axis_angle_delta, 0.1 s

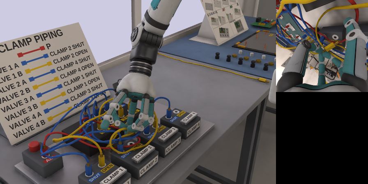R 451 342 109, -21 58 -79, -94 -35 0, 2, tips 0 -9 134, 89 -29 145, 5 8 133, -6 7 134, -89 -29 145. Base. Camera -2 843 558, 57 -69 -45, -77 -64 -1

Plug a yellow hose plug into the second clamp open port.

position: 0.2 0.7 -0.5; rotation: -0.11 0.13 -0.98 0.5; gripper: 0.0; thumb: 0.0 0.7 -0.5; index: 0.0 0.0 0.0; middle: -0.3 -0.5 -0.4; ring: 0.5 -0.5 -0.4; little: 0.0 0.0 0.0
base: 0.0 0.0 0.0
